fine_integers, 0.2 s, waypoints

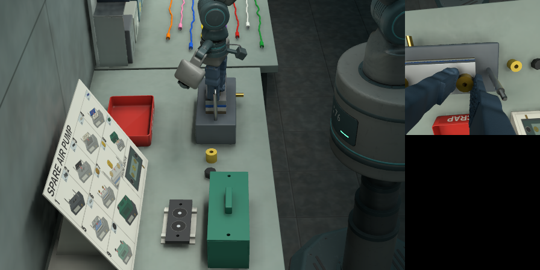R 505 -100 134, 0 0 -100, 63 78 0, 23. Camera 965 1348 1146, -22 -77 -60, -95 30 -2
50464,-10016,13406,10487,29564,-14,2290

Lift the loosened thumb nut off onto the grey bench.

49957,-9739,13483,2477,31377,-18,0
